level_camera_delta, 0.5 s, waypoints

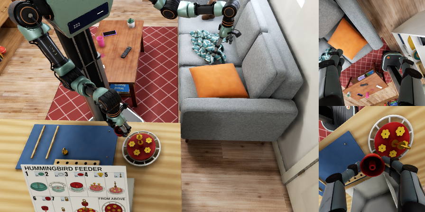R -214 930 549, 0 100 0, 87 0 -50, 44, tips 0 -31 145, 12 30 147, -12 30 147. L 329 835 1022, 0 100 0, -67 0 -74, 126, tips 0 75 145, 12 -74 147, -12 -74 147. Base. Camera 1111, -2 80 60, 100 3 0

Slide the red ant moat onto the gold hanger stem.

R587484485500489500485t500513497i500490498m500491498 L500500500500500500500 B500500500
